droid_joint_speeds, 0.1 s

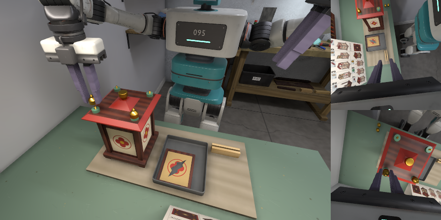R joints 110 29 -96 64 -76 101 -161, 565 -219 292, 0 0 -100, -27 96 0, 25. L joints 138 62 -101 101 -49 102 -36, 374 258 409, 3 -31 -95, -99 -11 0, 28. Torso joints 371. Base. Camera 840 122 552, -73 -28 -62, -37 93 1

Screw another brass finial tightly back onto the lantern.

[0.01, 0.00, 0.01, 0.02, -0.01, -0.01, -0.04, 0.85, 0.01, 0.00, 0.00, 0.01, 0.00, 0.00, 0.01, 0.78, 0.000, 0.000, 0.000, 0.00]
